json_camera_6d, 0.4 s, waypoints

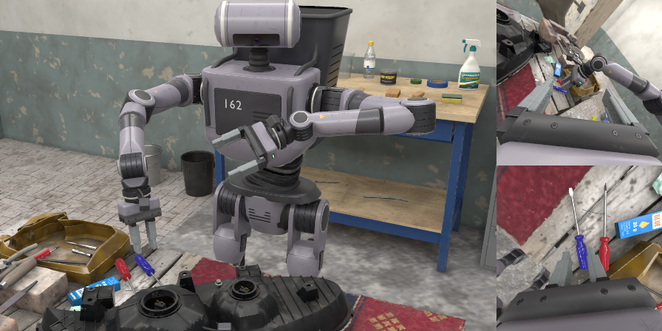R -260 203 1393, 10 97 23, -84 21 -50, 30. L -56 -16 1354, -91 40 -13, -41 -74 54, 94. Camera 1655, -2 -93 -37
{"right": {"position": [-0.260, 0.203, 1.393], "rotation": [0.534, 0.140, -0.834, -0.839, 0.209, -0.503], "gripper": 0.030}, "left": {"position": [-0.056, -0.016, 1.354], "rotation": [-0.120, -0.545, -0.830, -0.406, -0.736, 0.542], "gripper": 0.094}}

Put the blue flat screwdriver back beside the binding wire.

{"right": {"position": [-0.260, 0.118, 1.398], "rotation": [0.534, 0.136, -0.835, -0.839, 0.210, -0.502], "gripper": 0.070}, "left": {"position": [-0.056, -0.016, 1.354], "rotation": [-0.120, -0.545, -0.830, -0.406, -0.736, 0.542], "gripper": 0.094}}
